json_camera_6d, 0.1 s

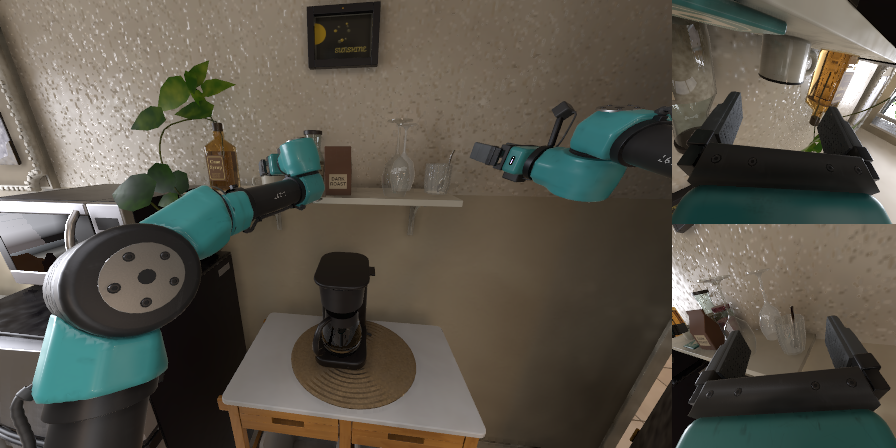R 392 -181 557, -30 -49 82, 95 -9 29, 94. L -177 -170 695, -49 -6 87, -87 15 -48, 94. Camera 1546, 0 -95 -31
{"right": {"position": [0.392, -0.181, 0.557], "rotation": [0.069, -0.864, -0.498, 0.952, -0.091, 0.291], "gripper": 0.094}, "left": {"position": [-0.177, -0.170, 0.695], "rotation": [0.097, 0.987, 0.125, -0.866, 0.146, -0.479], "gripper": 0.094}}

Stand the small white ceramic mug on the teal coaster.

{"right": {"position": [0.392, -0.181, 0.557], "rotation": [0.069, -0.864, -0.498, 0.952, -0.091, 0.291], "gripper": 0.094}, "left": {"position": [-0.180, -0.169, 0.700], "rotation": [0.105, 0.988, 0.116, -0.866, 0.149, -0.478], "gripper": 0.094}}
